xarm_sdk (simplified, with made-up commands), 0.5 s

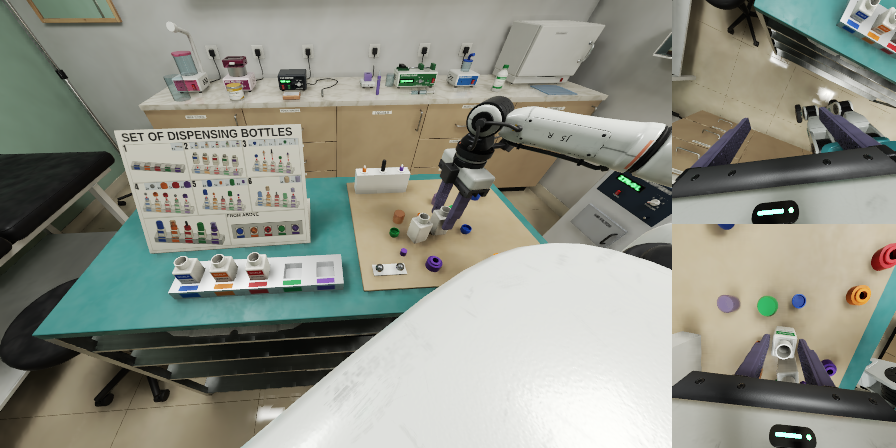R 317 -533 62, 0 0 -100, -88 47 0, 52. L 330 310 250, 0 0 -100, 0 -100 0, 128. Base. Head -36 46. Camera 135 -47 482, 56 -41 -72, -59 -81 0
right.set_servo_cartesian([317.3, -532.8, 62.1, 179.9, 0.0, -118.1])
right.set_gripper_position(348)
left.set_servo_cartesian([330.2, 310.1, 250.1, 180.0, 0.0, 0.1])
left.set_gripper_position(850)
base.move(0.0, 0.0, 0.0)
head.move(-35.9, 46.0)

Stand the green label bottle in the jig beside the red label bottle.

right.set_servo_cartesian([317.3, -532.9, 62.3, 179.9, 0.0, -118.1])
right.set_gripper_position(235)
left.set_servo_cartesian([330.1, 309.9, 250.2, 180.0, 0.0, 0.1])
base.move(-0.2, 0.0, 0.0)
